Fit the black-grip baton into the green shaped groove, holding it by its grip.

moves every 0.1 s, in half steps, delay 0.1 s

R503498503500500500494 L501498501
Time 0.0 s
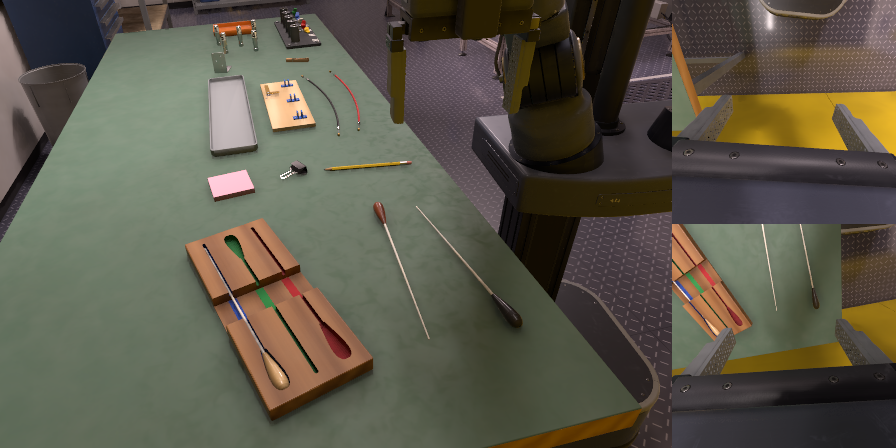C536 R527551371500600500599500511110e552491445 L624570382500600500599500511110e678491435

R508510500500498500500
R516528496503496500481
R526548490506494500500 L503500503
R536568486507492502478
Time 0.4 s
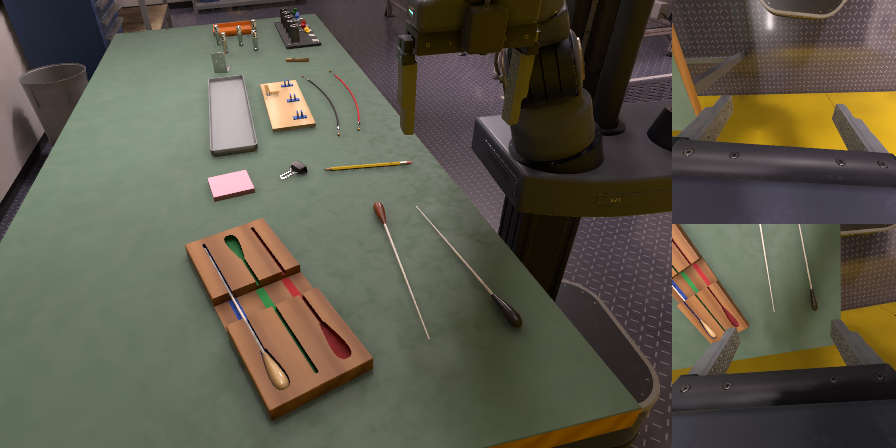C536 R529556370500600502599500513093e552491444 L624570382500600500599500511110e678491435

R542580483508490503500
R546584482508488503486
R546586482510488502500
R546588482510488502488
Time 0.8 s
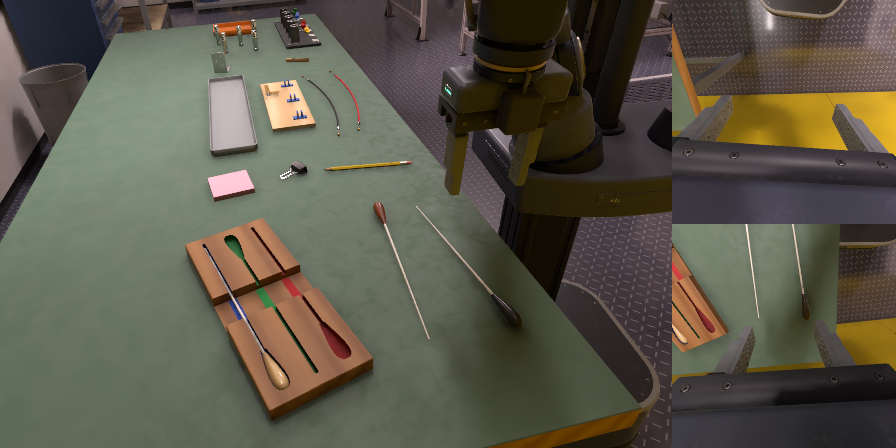C536 R537573365498600508598500521064e551493437 L624570382500600500599500511110e678491435

R543584482508490503500
R544584483508490503493
R536578486506492503500
R529576490504492502500
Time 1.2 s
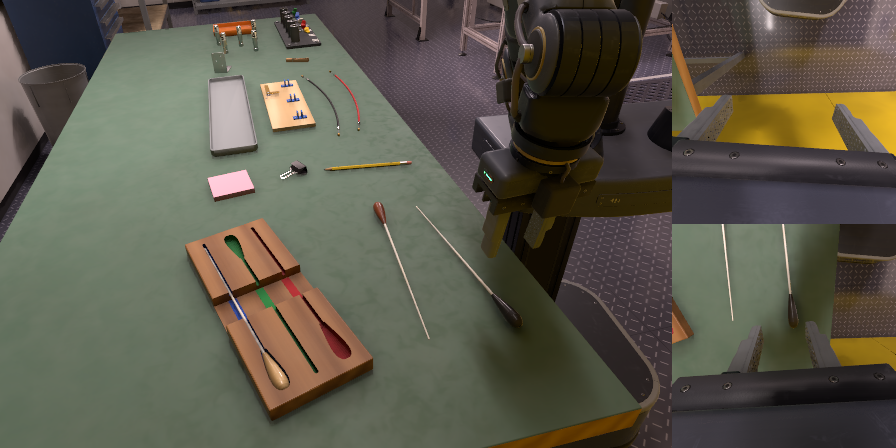C536 R546592361496599515596500528046e550497424 L624570382500600500599500511110e678491435

R519562494
R510546499500498500500
R503526503500500500500
R500510503
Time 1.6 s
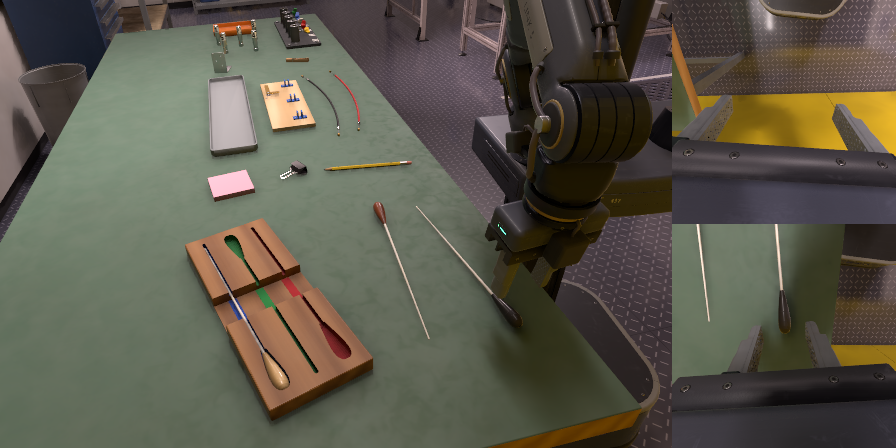C536 R549604359495598517595500531046e551502415 L624570382500600500599500511110e678491435

R501500501
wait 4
R503496503
hold
hold
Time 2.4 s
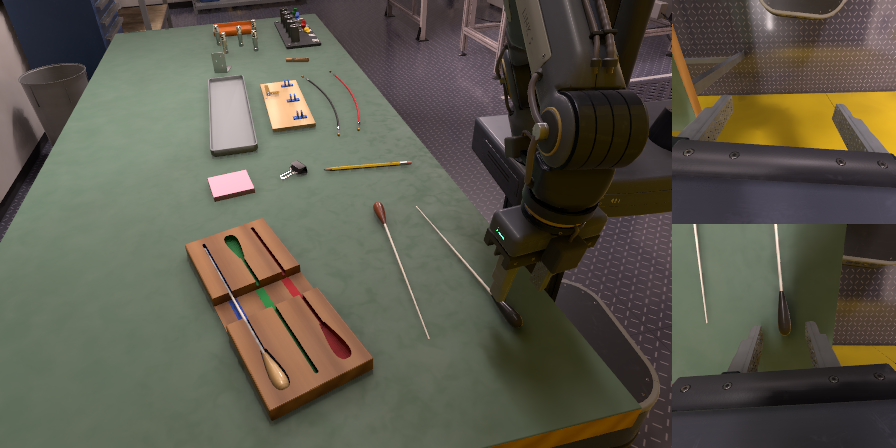C536 R549605360495598517595500531046e551502414 L624570382500600500599500511110e678491435

R501500501500500500492
R501516501
R500534503500500500488
R500542503
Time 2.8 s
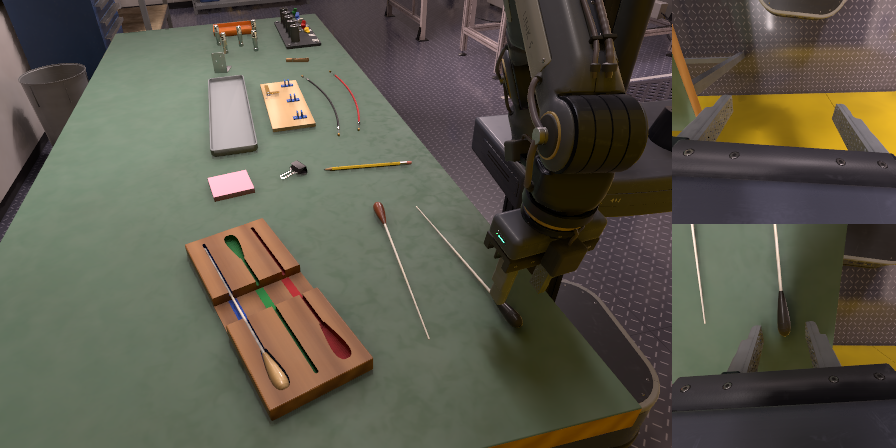C536 R549607359495598517595500531046e551503414 L624570382500600500599500511110e678491435

R501538501
R503530503
R503522503
R501510501
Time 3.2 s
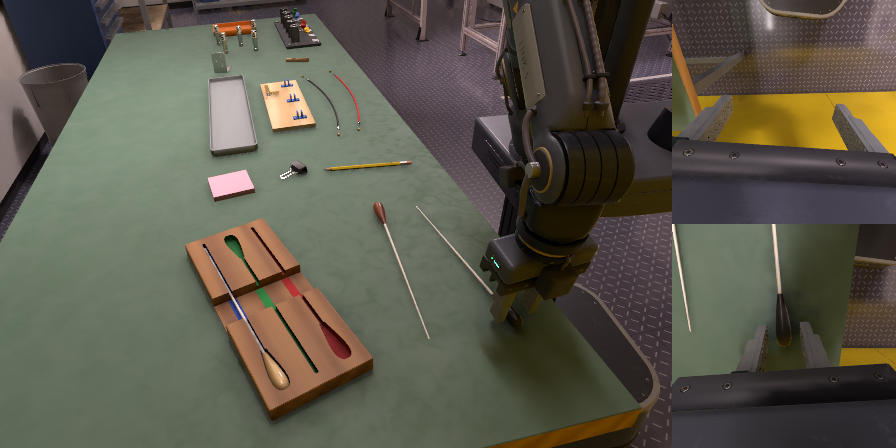C536 R549615360495598517595500531034e550506410 L624570382500600500599500511110e678491435

hold
hold
R501498501500500500479
hold
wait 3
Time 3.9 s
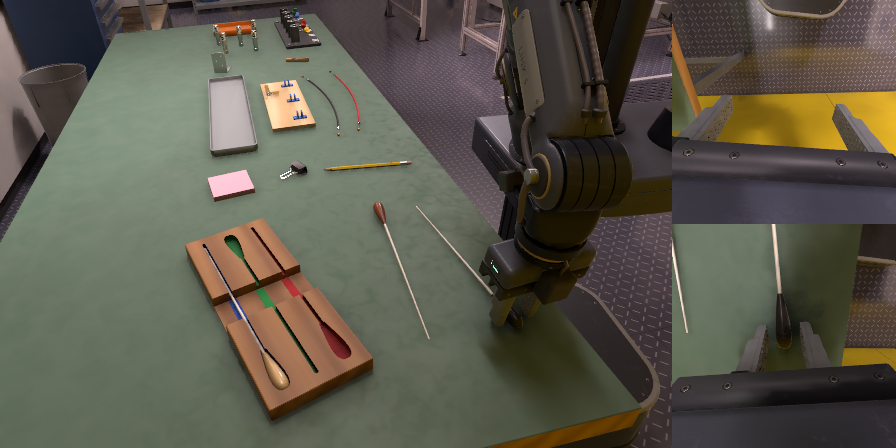C536 R549616359495598517595499531034e550507409 L624570382500600500599500511110e678491435

hold
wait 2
R500498503499500501494
hold
hold
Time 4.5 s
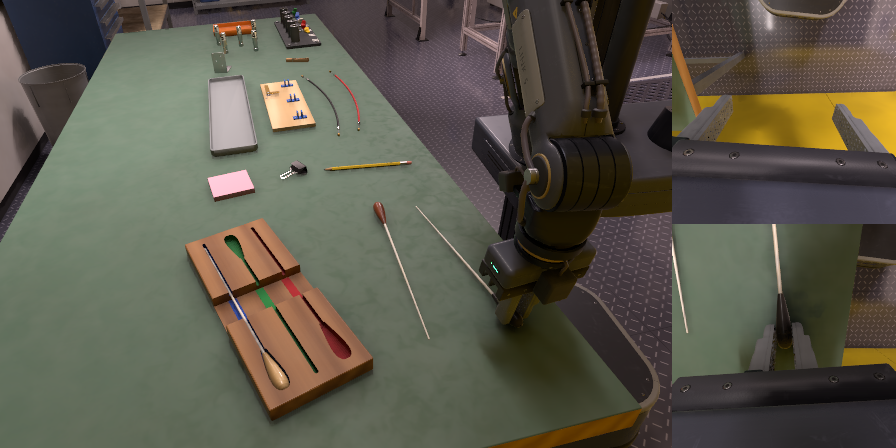C536 R549616360495598517595500531017e550506409 L624570382500600500599500511110e678491435

hold
R498474504500504500500
R494448505500508500500
R484426509500516500500
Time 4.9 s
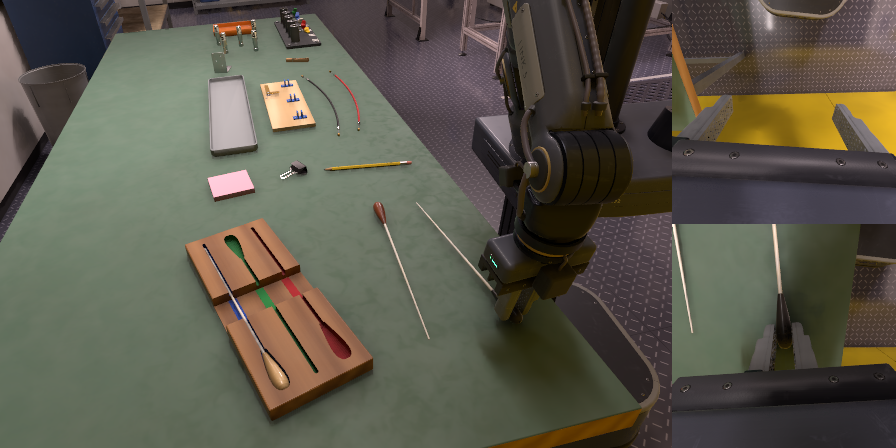C536 R549613360495598517596500529017e550506410 L624570381500600500599500511110e678491435

R473420515500524500500
R457434521500540500500
R444460528500552500500
R437480529500558500500
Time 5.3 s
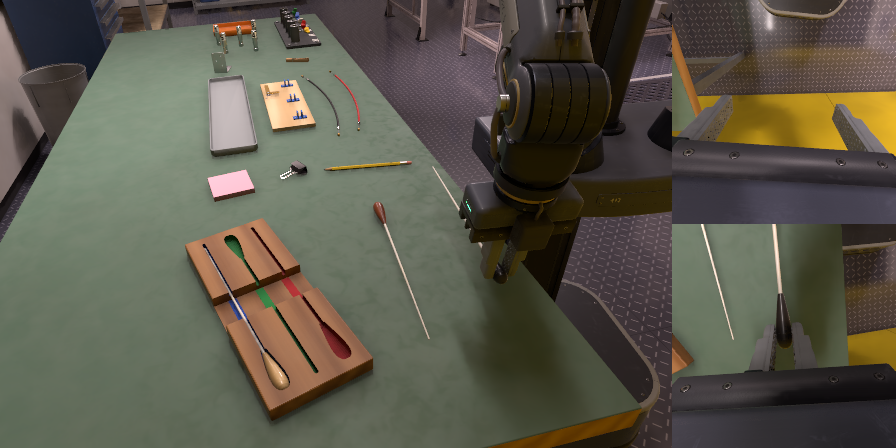C536 R541599363499599517600500506017e550500419 L624570382500600500599500511110e678491435

R437492529501558501500
R434498529501560501500
R434498529500560500500
R434498529500560500500
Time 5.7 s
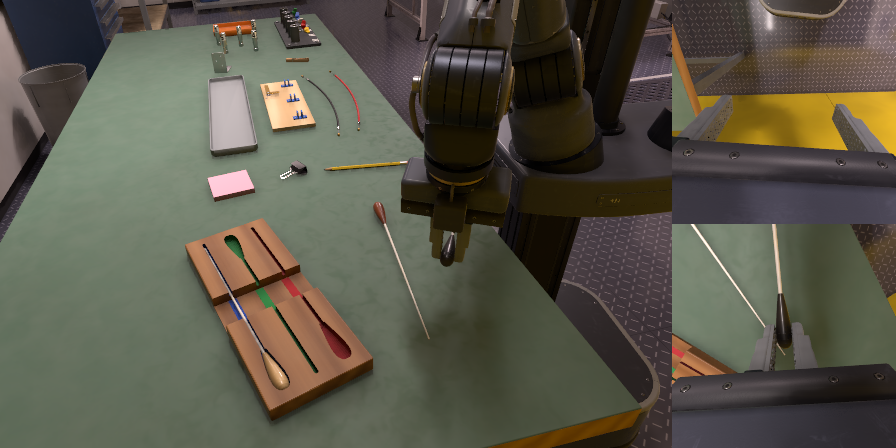C536 R527597369506598517593500463017e547500423 L624570382500600500599500511110e678491435

R434498529500558500500
R434498529500560500500
R435498528500560500500
R435498528500558500500
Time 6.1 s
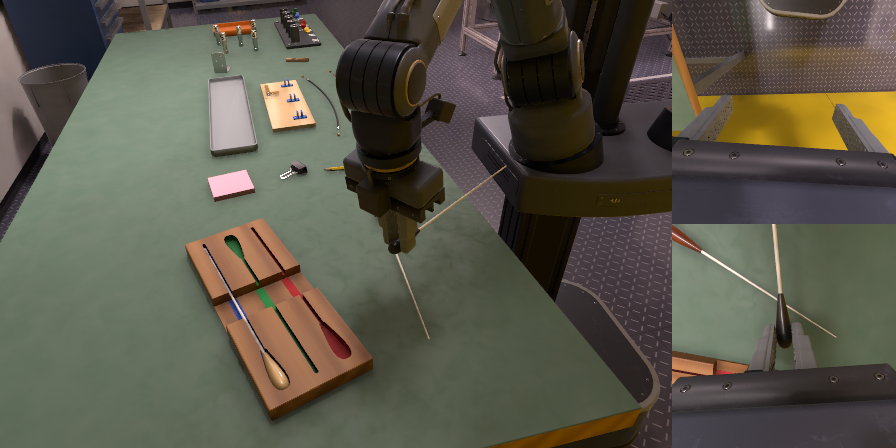C536 R513597375513598512568500427017e544500425 L624570382500600500599500511110e678491435

R433498527499560501500
R433498527499560501500
R433498527500560500500
R434498526500558500500
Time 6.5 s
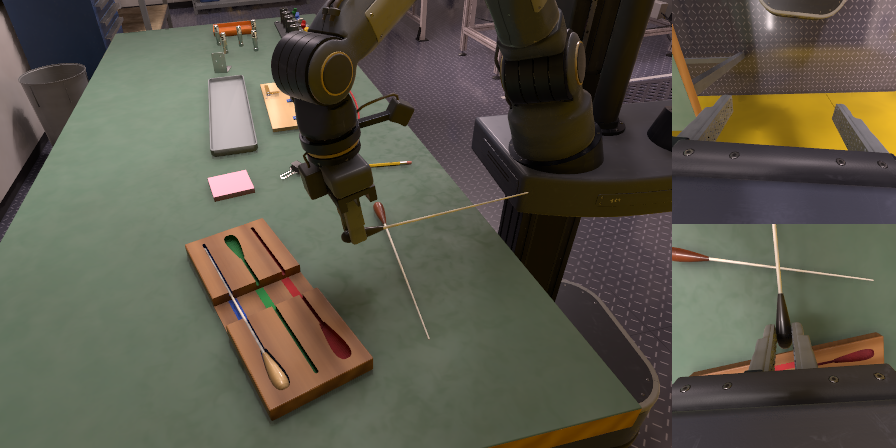C536 R499597381517598505530500405017e541502425 L624570382500600500599500511110e678491435

R433498527501560501500
R433498527500560503500
R433498527499560501500
R431498529499560501500
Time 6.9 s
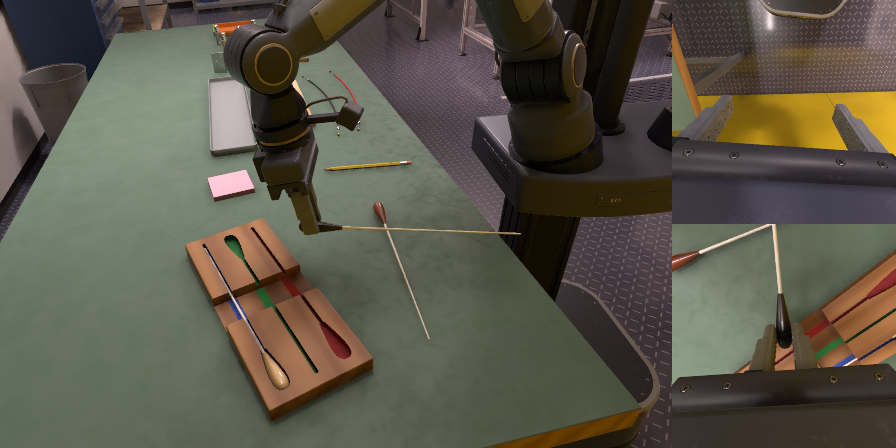C536 R484597386517598498486501401017e536506424 L624570382500600500599500511110e678491435

R433498527500560500500
R431498526500560500500
R430498527500560500500
R430500527499560501500
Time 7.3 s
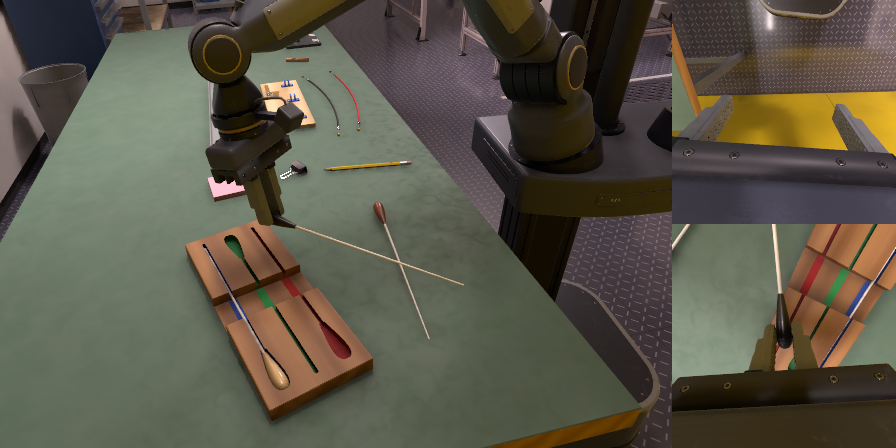C536 R469597392515598491445501417017e530511423 L624570382500600500599500511110e678491435

R434502526499556501500
R443514524499548501500
R454528521499540501500
R474538513500524500500
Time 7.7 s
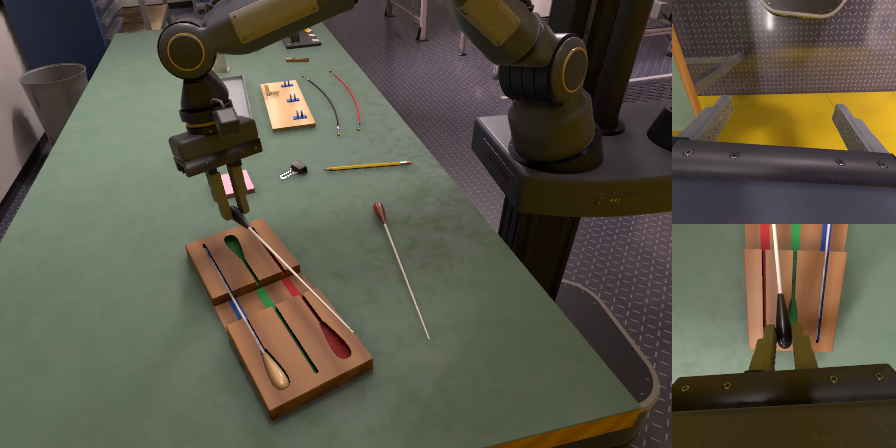C536 R456600397510598485417500444017e524518423 L624570382500600500599500511110e678491435

R490536507501510501500
R497520503
R501506501
hold
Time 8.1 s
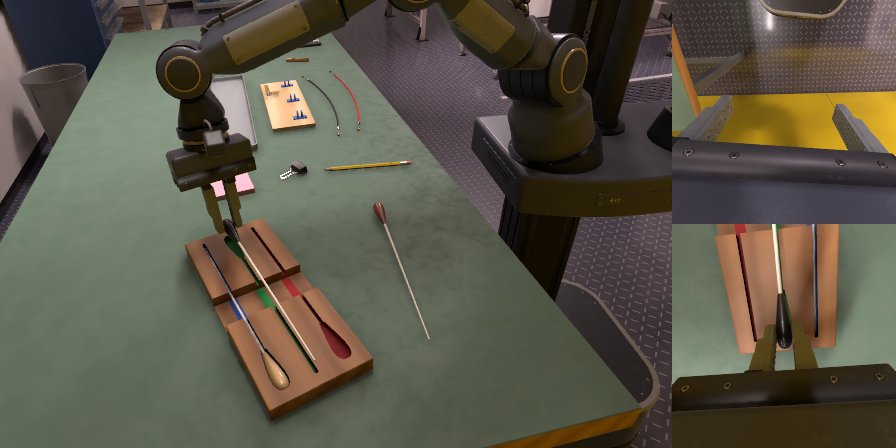C536 R453606398509599485413500451017e521522422 L624570381500600500599500511110e678491435

hold
R503508500499500499500
R503520500
R503522503
R503518503
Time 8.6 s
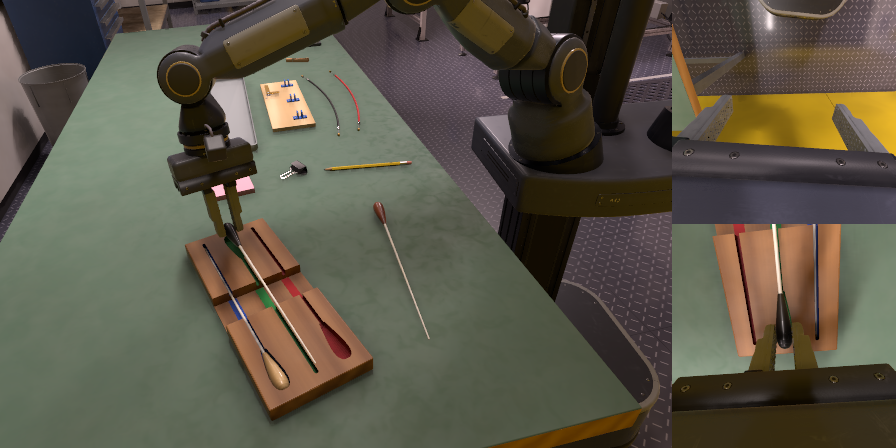C536 R453608398509598485413500451017e520523422 L624570382500600500599500511110e678491435

R501512504
R500512503
hold
R501500501
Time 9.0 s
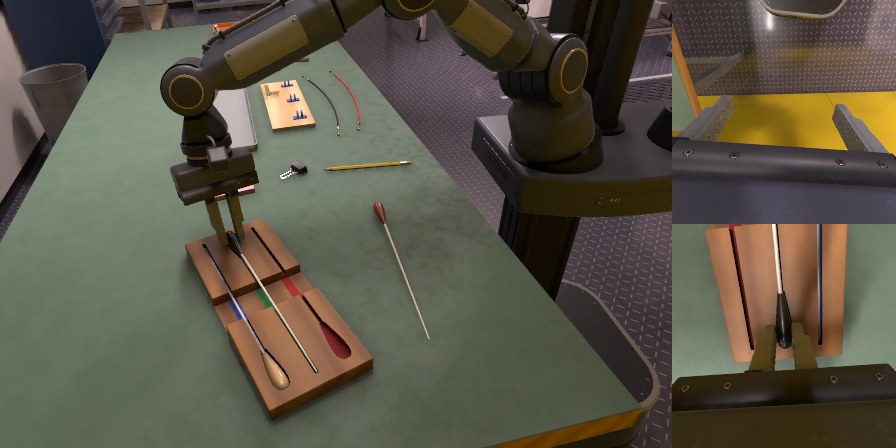C536 R453612398509598485413500451017e519524421 L624570382500600500599500511110e678491435

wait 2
R503498503500500500510
R503498503500500500506
hold
R501498501
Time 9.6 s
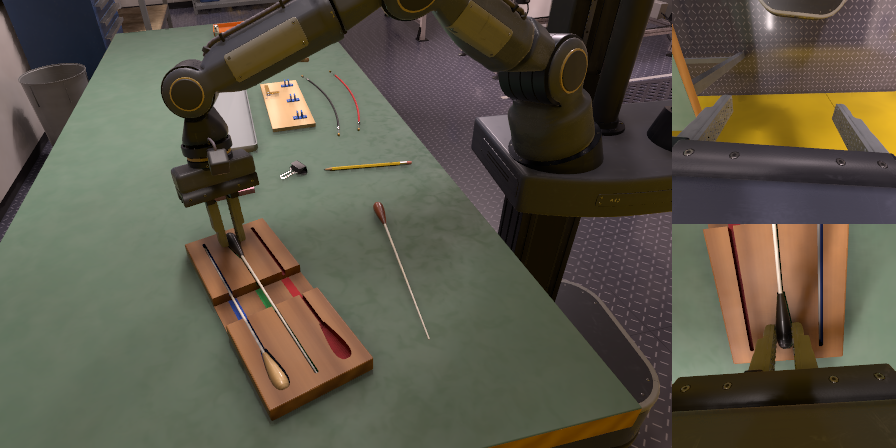C536 R453612398509598485413500451020e519524421 L624570382500600500599500511110e678491435

R501488501499500501504
R501470501
R501448501500500500540
R501430501500500500540
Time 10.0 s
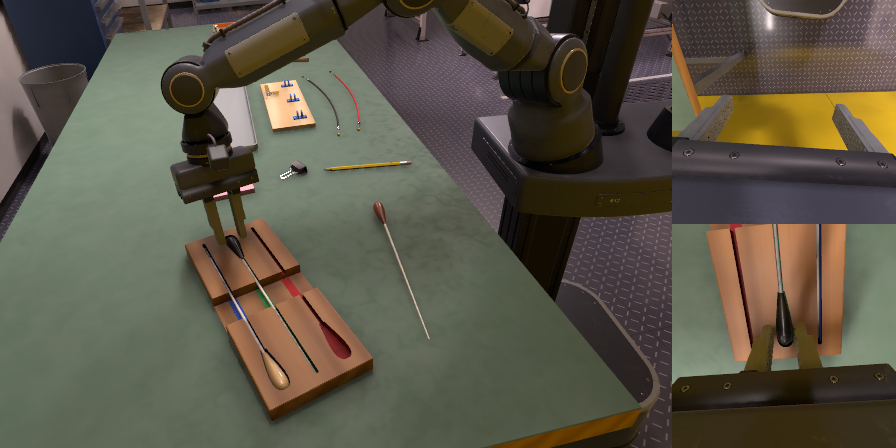C536 R453610398509598484413500451023e520523422 L624570382500600500599500511110e678491435

R501418501500500500540
R503418503500500500540
R503430503500500500540
R503452503500500500540
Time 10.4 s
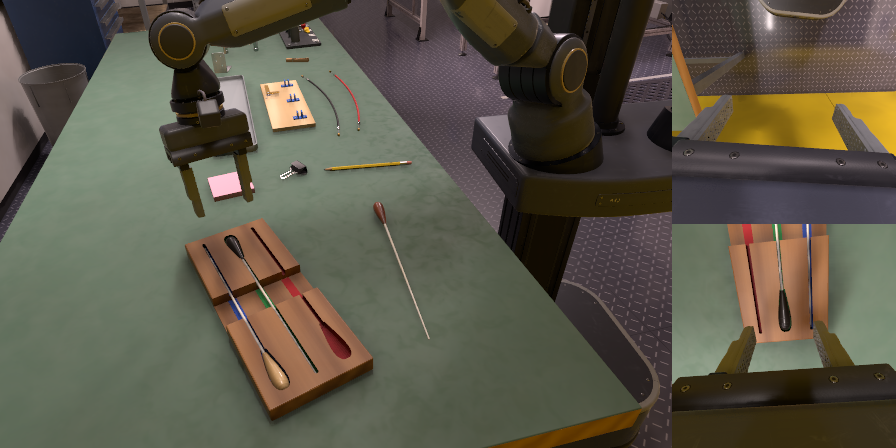C536 R453594398509598484413500451063e523518424 L624570382500600500599500511110e678491435

R501468501499500499533
hold
R500496503500500500500
hold
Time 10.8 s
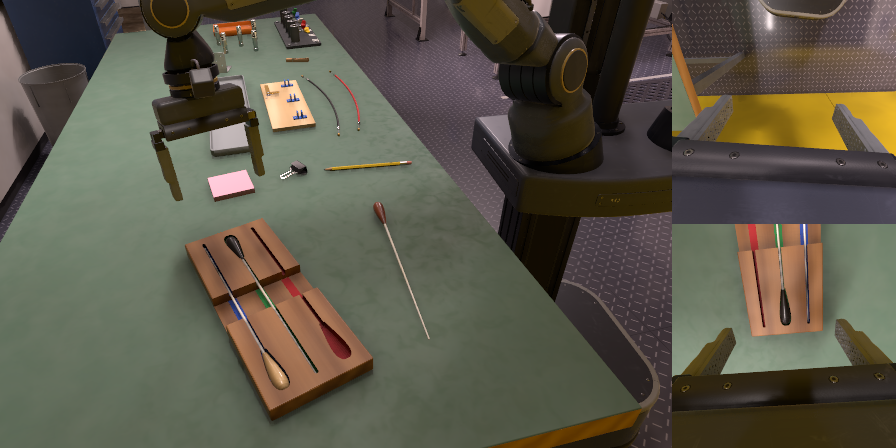C536 R453587398509598484413500451110e523517425 L624570382500600500599500511110e678491435

R503498503
hold
hold
hold
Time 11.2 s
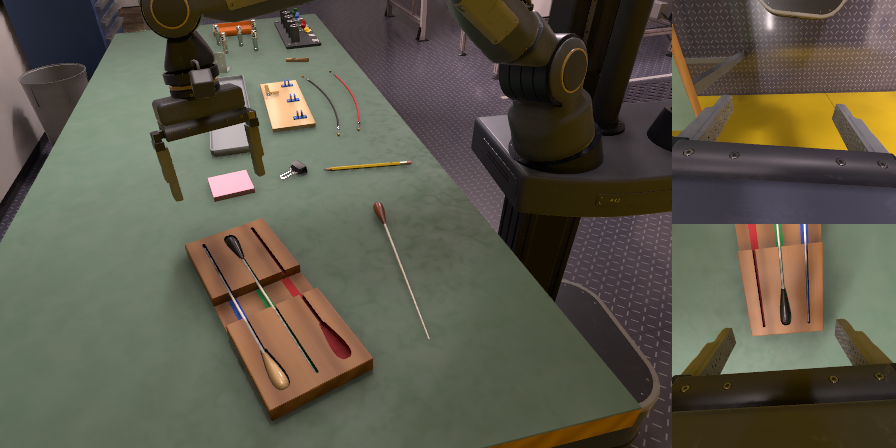C536 R453587398509598484413500451110e524517425 L624570382500600500599500511110e678491435

hold
hold
hold
hold
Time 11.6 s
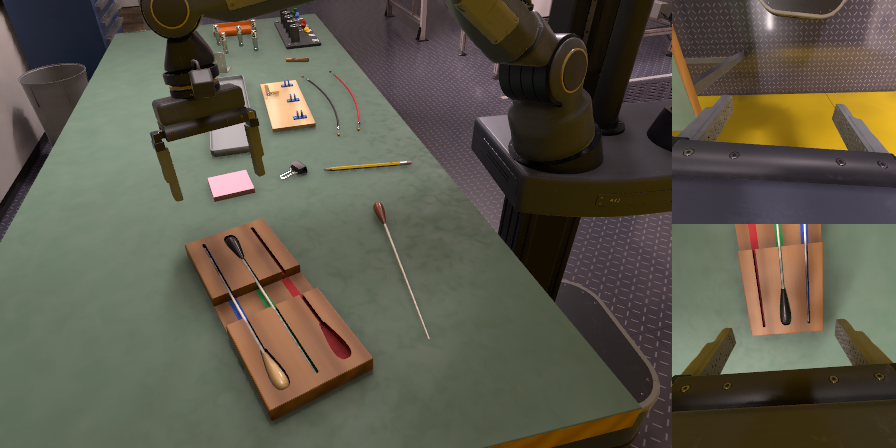C536 R453587398509598484413500451110e524517425 L624570382500600500599500511110e678491435

done
